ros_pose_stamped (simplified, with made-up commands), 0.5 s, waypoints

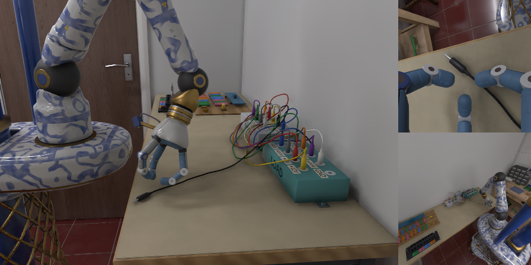R 308 -196 884, -40 -37 -84, 61 58 -55, 28, tips 0 -22 133, 19 11 133, -19 11 133. Base. Camera 361 -862 1215, 8 95 -31, 100 -8 0
pose: {position: {x: 0.3079, y: -0.1961, z: 0.8839}, orientation: {x: -0.377, y: -0.881, z: 0.261, w: 0.113}}
gripper: {position: 0.0283}
thumb: {thumb_x: 0.0000, thumb_y: -0.0220, thumb_z: 0.1326}
index: {index_x: 0.0189, index_y: 0.0112, index_z: 0.1327}
middle: {middle_x: -0.0194, middle_y: 0.0112, middle_z: 0.1327}
base: {forward: 0.0000, left: 0.0000, turn_left: 0.000}

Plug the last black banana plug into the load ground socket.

pose: {position: {x: 0.2852, y: -0.2196, z: 0.8602}, orientation: {x: -0.371, y: -0.884, z: 0.262, w: 0.112}}
thumb: {thumb_x: 0.0000, thumb_y: -0.0220, thumb_z: 0.1330}
index: {index_x: 0.0192, index_y: 0.0110, index_z: 0.1327}
middle: {middle_x: -0.0194, middle_y: 0.0111, middle_z: 0.1328}
